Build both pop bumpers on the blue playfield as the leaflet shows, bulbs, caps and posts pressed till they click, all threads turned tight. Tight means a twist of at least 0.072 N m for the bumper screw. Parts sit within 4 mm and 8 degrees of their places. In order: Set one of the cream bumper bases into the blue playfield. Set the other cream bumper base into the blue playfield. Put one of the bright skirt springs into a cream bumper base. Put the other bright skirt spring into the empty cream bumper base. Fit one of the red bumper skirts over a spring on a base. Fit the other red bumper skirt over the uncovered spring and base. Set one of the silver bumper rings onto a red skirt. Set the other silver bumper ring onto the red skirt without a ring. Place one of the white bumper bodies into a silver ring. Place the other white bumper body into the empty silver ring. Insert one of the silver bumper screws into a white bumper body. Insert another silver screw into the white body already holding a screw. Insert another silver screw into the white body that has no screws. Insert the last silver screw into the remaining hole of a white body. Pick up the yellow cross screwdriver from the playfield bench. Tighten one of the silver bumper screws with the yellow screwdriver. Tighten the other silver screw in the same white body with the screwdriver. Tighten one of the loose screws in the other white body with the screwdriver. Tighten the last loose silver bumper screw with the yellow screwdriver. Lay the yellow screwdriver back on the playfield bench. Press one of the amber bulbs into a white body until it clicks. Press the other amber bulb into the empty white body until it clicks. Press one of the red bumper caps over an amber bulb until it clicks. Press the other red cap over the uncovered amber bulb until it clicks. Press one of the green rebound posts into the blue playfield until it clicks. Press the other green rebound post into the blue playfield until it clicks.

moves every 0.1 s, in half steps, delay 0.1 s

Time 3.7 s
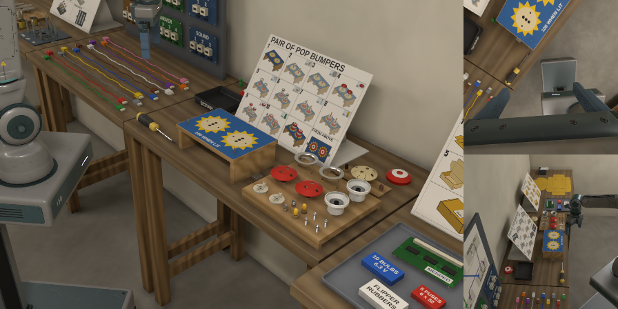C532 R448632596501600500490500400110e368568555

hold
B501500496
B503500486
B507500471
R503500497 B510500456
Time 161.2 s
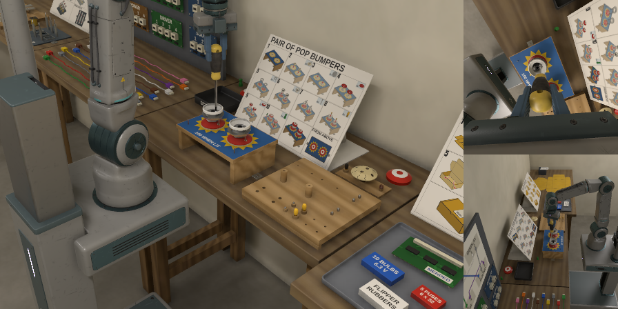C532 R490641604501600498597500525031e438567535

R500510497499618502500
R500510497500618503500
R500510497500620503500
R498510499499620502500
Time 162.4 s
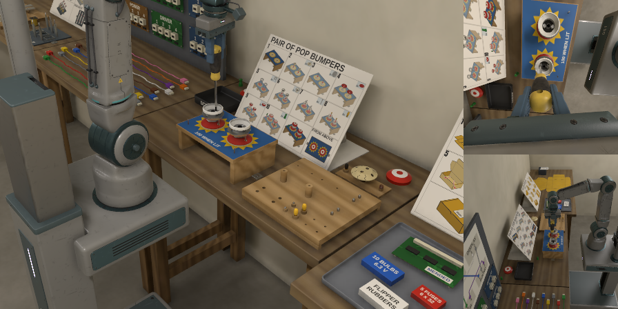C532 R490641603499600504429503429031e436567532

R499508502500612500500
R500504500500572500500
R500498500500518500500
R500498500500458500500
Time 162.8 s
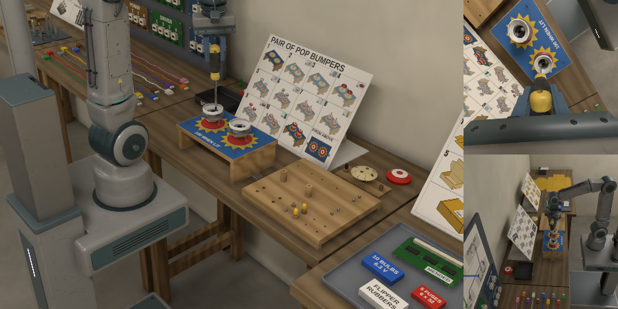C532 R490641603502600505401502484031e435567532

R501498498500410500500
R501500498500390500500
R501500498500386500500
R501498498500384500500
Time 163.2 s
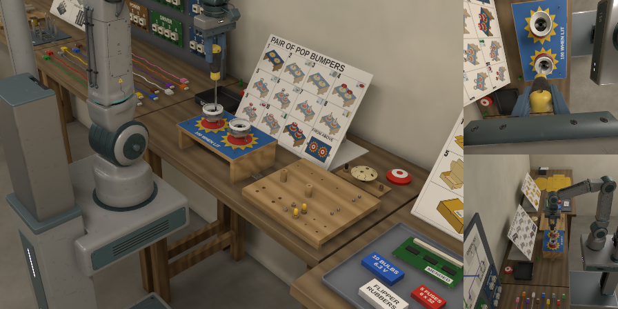C532 R490641603499600504432503427031e436567532

R502498501498384499500
R502500501498384499500
R503500500500384500500
R503500500500384500500
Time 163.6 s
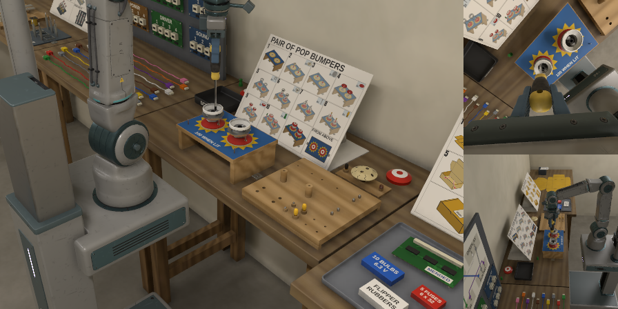C532 R490641603497600502512502401031e437567533

R502500501498384499500
R499500502498384499500
R500500500500386500500
R500498500500386500500
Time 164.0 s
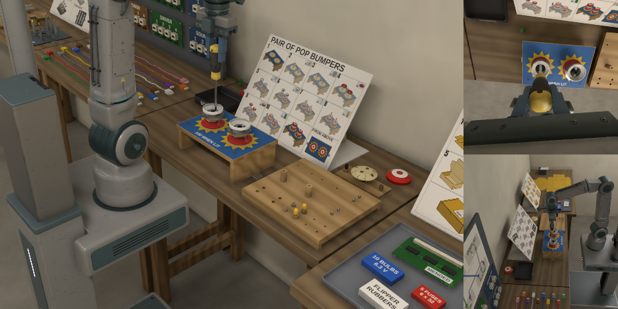C532 R490641603498600499584501445031e438567535

R500500500500384500500
R500500503498384499500
R499500502498384499500
R499500502500384500500
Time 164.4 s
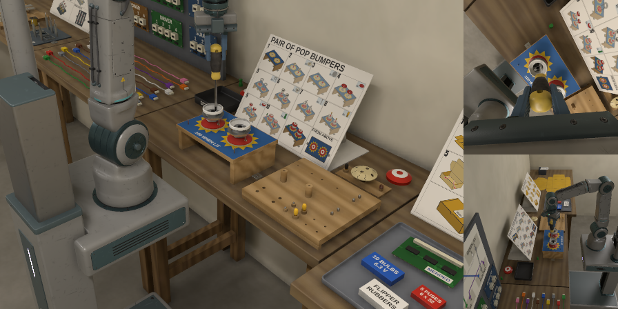C532 R490641604501600497596500528031e438567535

R500500500500386500500
R498498499500386500500
R497500500500384500500
R498500499498384499500
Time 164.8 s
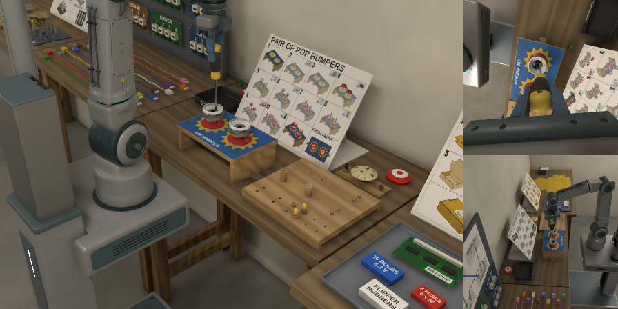C532 R490641604503600499541500591031e437567534

R500500500498392499500
R500506500500432500500
R500510500
hold
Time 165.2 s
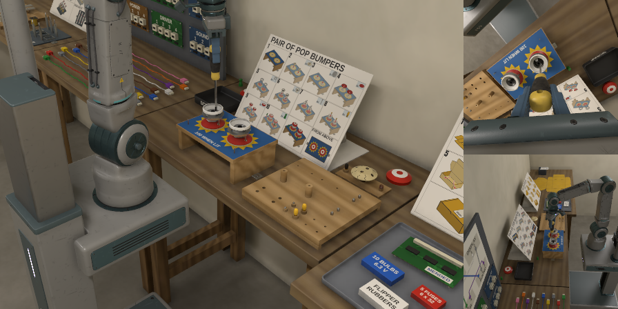C532 R490641604505600501479500598031e436567533

R500510500
hold
hold
R501508498500548500500
R503508500500598500500
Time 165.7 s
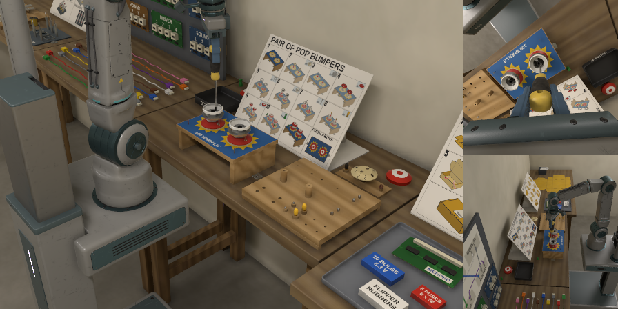C532 R490641604505600501479500598031e436567532

R503508500499616502500
R503508500499618502500
R501508498499618502500
R501508498500618500500
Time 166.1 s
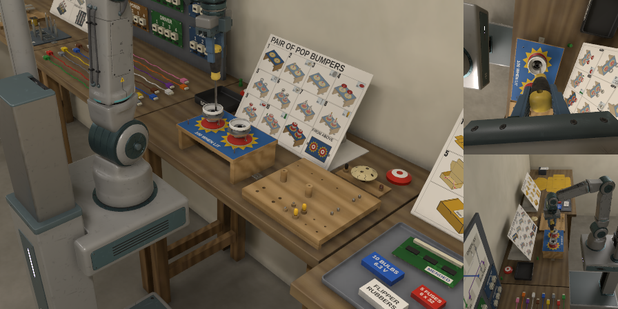C532 R490641604503600498562499578031e437567534

R501508498499618502500
R501508498499618502500
R501508498499618502500
R500508497499618502500
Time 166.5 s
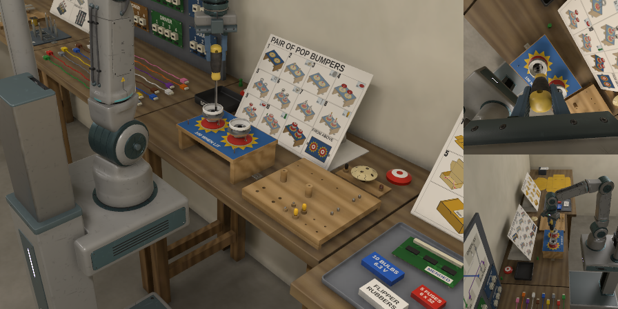C532 R490642604500600498600500503031e438567535

R500508497500618500500
R500508497500618500500
R500508497500618503500
R500508497500618503500
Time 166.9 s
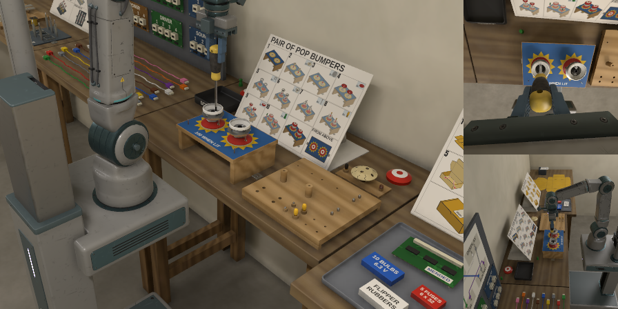C532 R490642603498600500567501426031e438567535

R498508499499620502500
R497508500499620502500
R497508500499618502500
R498508499500618500500
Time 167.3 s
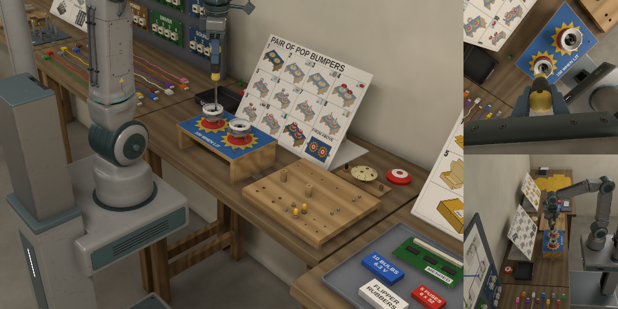C532 R490642603498600503486502401031e437567533

R498508499502618501500
R500510500502618501500
R500510503499618502500
R500508503499610502500
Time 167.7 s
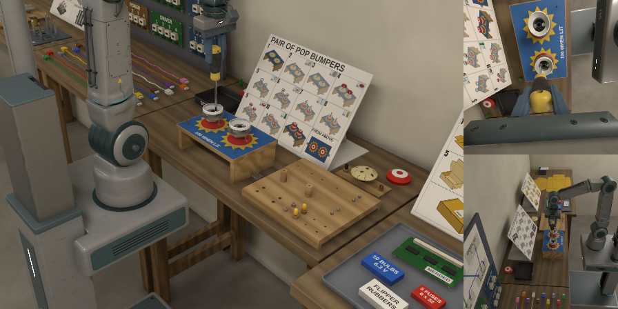C532 R490642603500600505415503447031e435567532

R500504500500570500500
R500498497500518500500
R501498498500458500500
R500498500500410500500
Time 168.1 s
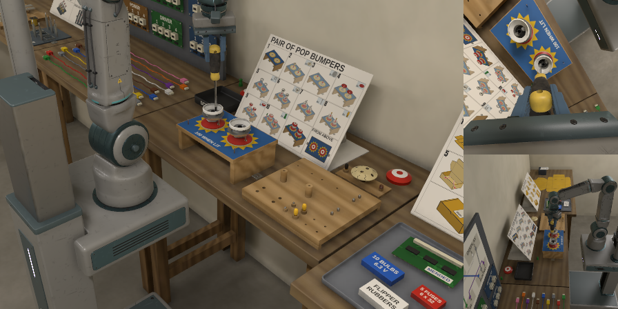C532 R490641603501600505402502478031e435567531

R500498500500390500500
R501498498498386499500
R503500500498384499500
R503500500500384500500
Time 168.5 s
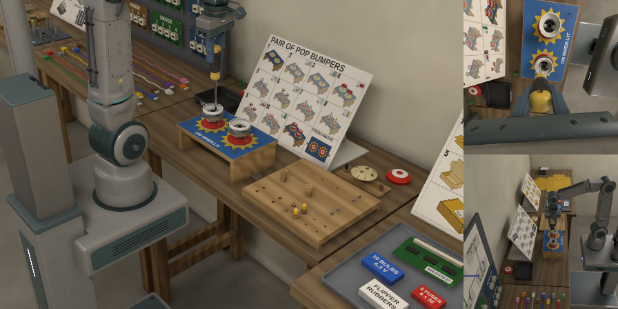C532 R490641603499600504449503414031e436567532

R503500500500386500500
R500500500498386499500
R500500500498384499500
R502500501500384500500
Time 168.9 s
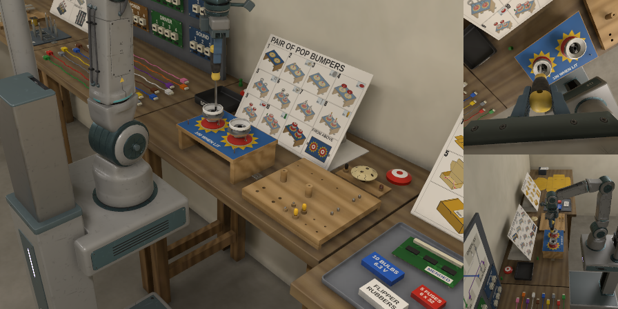C532 R490641603497600501532502405031e437567534

R502498501500384500500
R502498501498384499500
R500500500498384499500
R499500502500384500500
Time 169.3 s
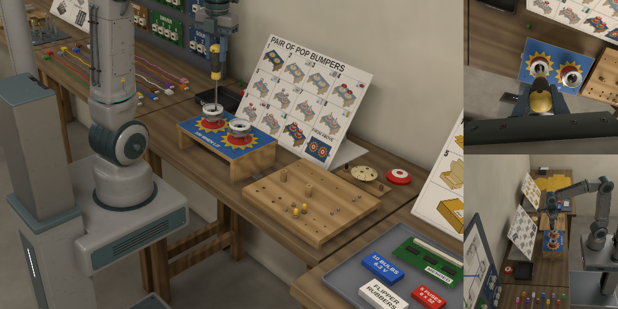C532 R490641603498600498589501454031e438567535

R499500502500384500500
R499500502500384500500
R500500500498386499500
R500500500498386499500
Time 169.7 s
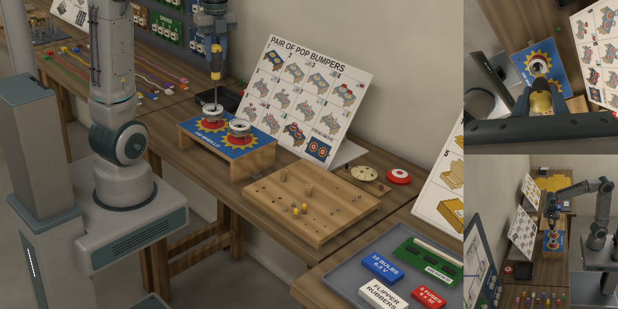C532 R490641604502600497587500548031e438567535

R500500500500384500500
R500500500500384500500
R498500499498384499500
R498500499498392499500
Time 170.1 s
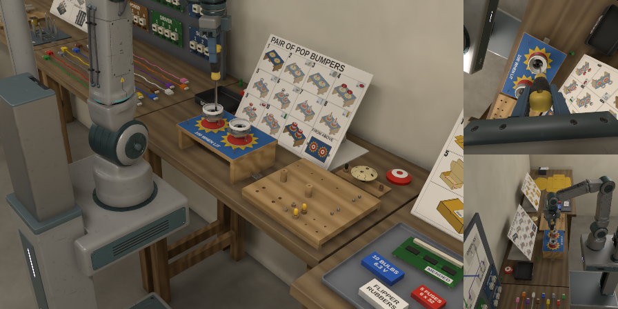C532 R490641604504600499520500598031e437567533

R498504499500434500500
R500510500500476500500
hold
hold
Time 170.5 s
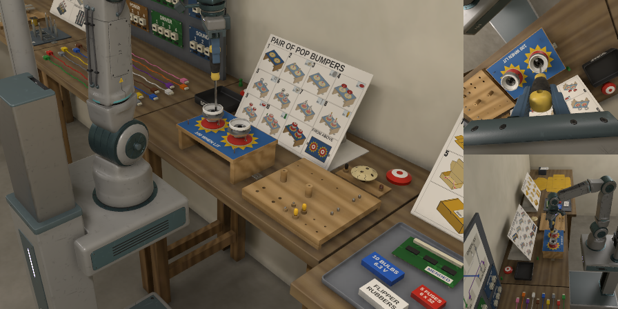C532 R490642604505600501479500598031e436567532

hold
R501508498500550500500
R503508497500598500500
R504508498499616502500
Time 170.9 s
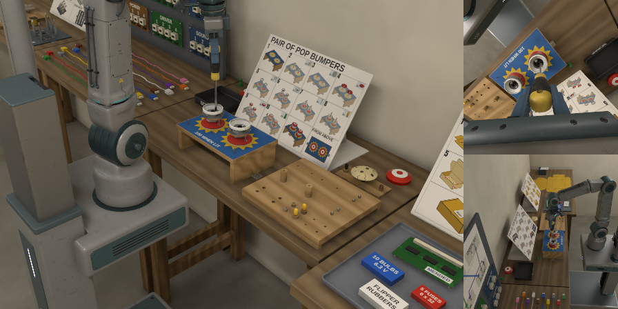C532 R490642604505600501503499600031e436567532

R503506500499616502500
R501506498499616502500
R501506498500618500500
R501506498500618500500
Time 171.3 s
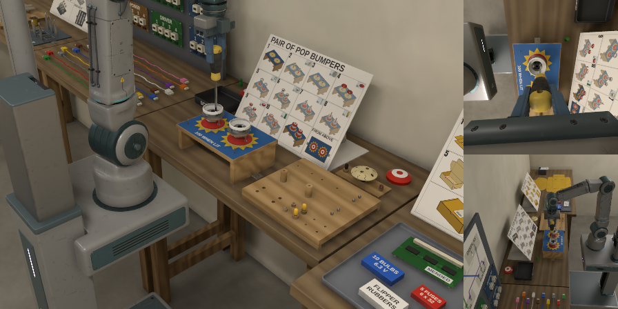C532 R490642604503600499577499563031e437567534

R501506498499618502500
R501506498499618502500
R500506497499618502500
R500506497499618502500
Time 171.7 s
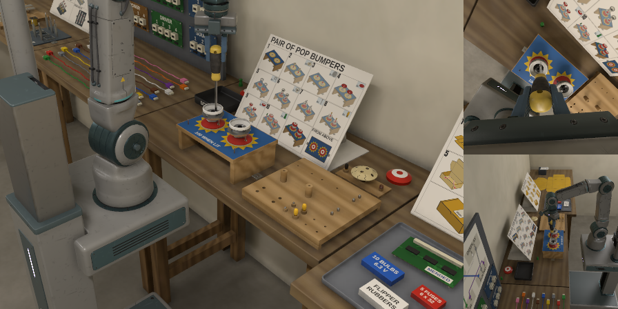C532 R490642603500600498600500492031e438567535

R500506497499618502500
R498506499499618502500
R498506499499616502500
R498506499499616502500
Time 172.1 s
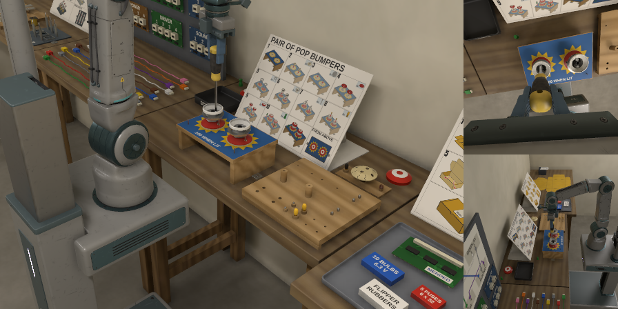C532 R490642603498600501549502413031e438567534

R498506499499618502500
R498506499499618502500
R498506499500618500500
R500506500500618500500
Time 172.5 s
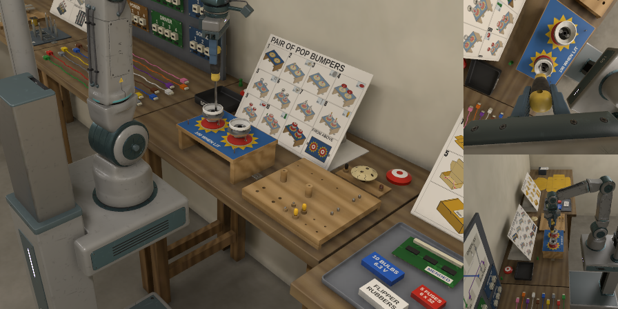C532 R490642603498600503465503406031e437567533

R500506500499618502500
R500506500499618502500
R500506500500610500500
R498502499500570500500
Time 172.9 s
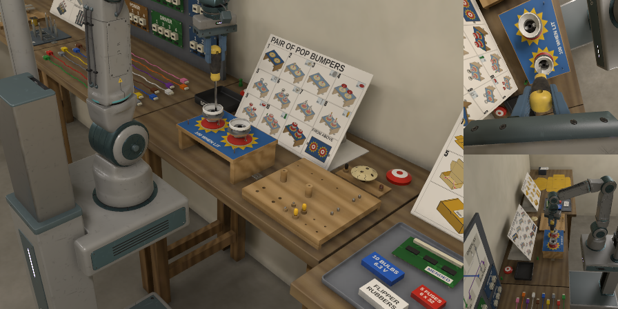C532 R490642603500600505410502456031e435567532

R501496498500518500500
R501494498497458500500
R501496498498410499500
R500500500500388500500
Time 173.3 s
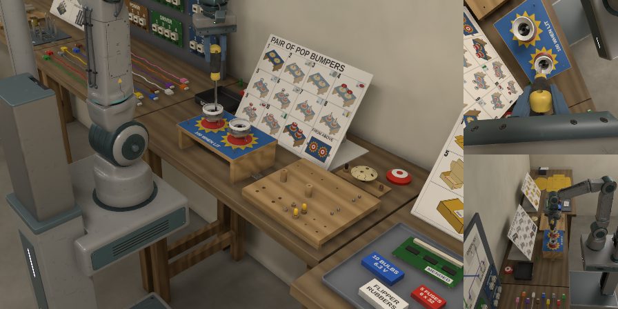C532 R490641603501600505404502471031e435567532

R500500500500384500500
R503498500500384500500
R503498500498384499500
R500500500498386499500
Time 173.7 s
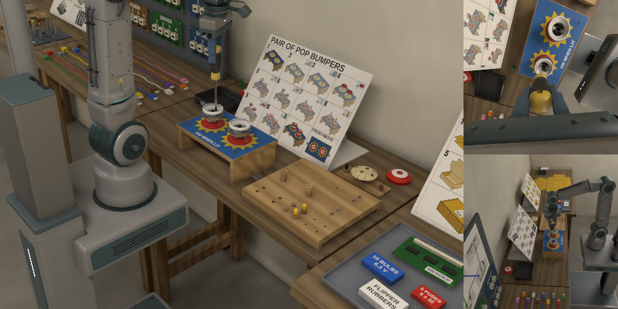C532 R490641603498600503469502405031e436567533

R500500500500386500500
R502500501500384500500
R502500501500384500500
R500500500498384499500
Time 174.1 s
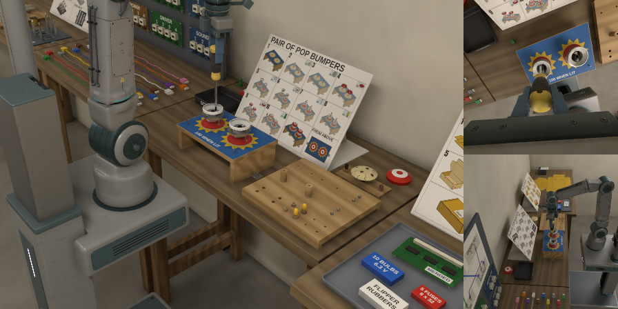C532 R490641603497600500552502415031e438567534

R500500500498384499500
R500498500498384499500
R500500500500386500500
R500500500500386500500
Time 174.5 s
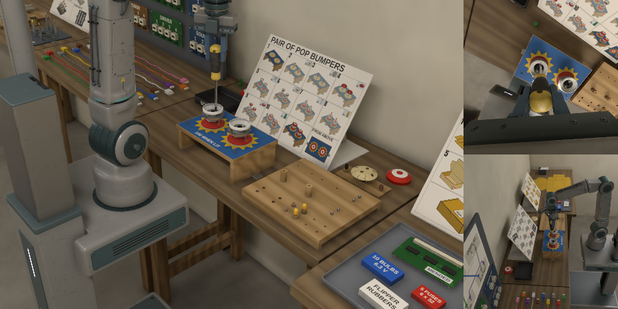C532 R490641603500600498599500485031e438567535

R500500500498384499500
R500500500498384499500
R499500502500384500500
R500500500500384500500
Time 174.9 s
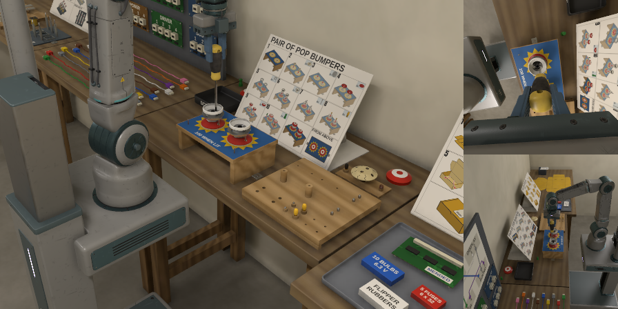C532 R490641603503600498575499566031e437567534

R498500499498384499500
R498498499498384499500
R498500499500392500500
R500506500500434500500
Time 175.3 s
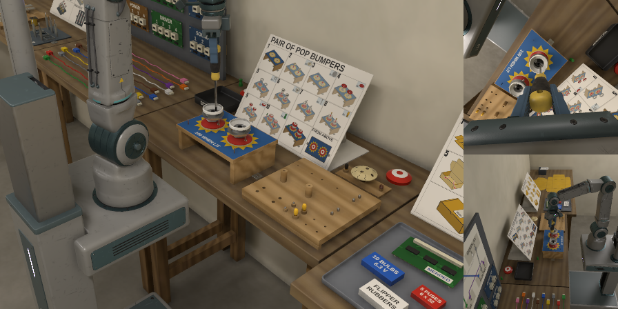C532 R490641603505600500509500600031e436567533

R500510500500476500500
R502512501
R502512501
hold
